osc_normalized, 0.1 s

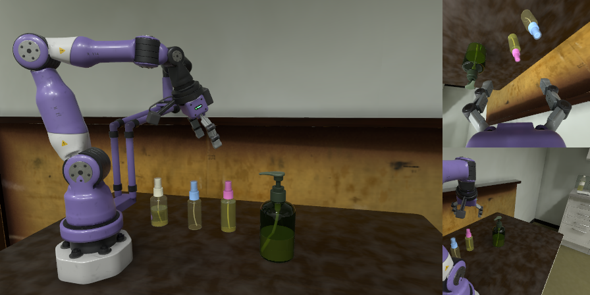R 206 165 242, 25 39 -89, -67 73 14, 82. Camera 406 -500 347, -25 95 -17, 97 25 -1

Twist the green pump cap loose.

[0.060, -0.015, -0.011, -0.020, 0.044, -0.098, -1.00]
